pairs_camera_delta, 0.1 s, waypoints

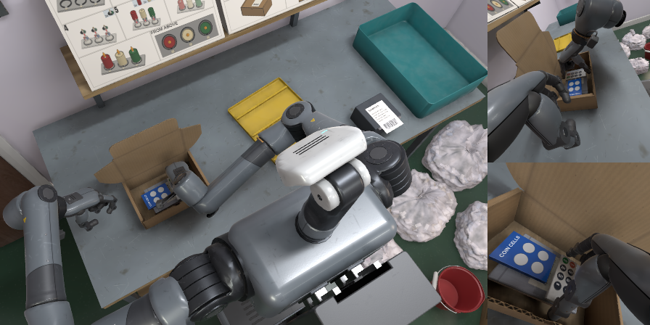R -211 71 1241, -3 44 90, -42 -82 38, 66, tips 17 -11 122, 28 99 126, 6 44 75, -13 40 67. L -391 151 1073, 19 56 81, -59 72 -36, 16, tips 17 -23 107, 26 -69 109, 6 -44 74, -13 -40 67. Base. Camera 1189, 3 -44 -90

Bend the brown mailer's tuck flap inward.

R: position x=+0 y=+0 z=-1 grip=+1 thumb thumb_x=+0 thumb_y=+0 thumb_z=+0 index index_x=+1 index_y=+3 index_z=-1 middle middle_x=+0 middle_y=+0 middle_z=+0 ring ring_x=+0 ring_y=+0 ring_z=+0 | L: position x=+0 y=-1 z=+0 grip=-1 thumb thumb_x=+0 thumb_y=+0 thumb_z=+0 index index_x=-1 index_y=+1 index_z=-1 middle middle_x=+0 middle_y=+1 middle_z=+0 ring ring_x=+0 ring_y=+0 ring_z=+0 | base forward=+0 left=+0 turn_left=+0.0
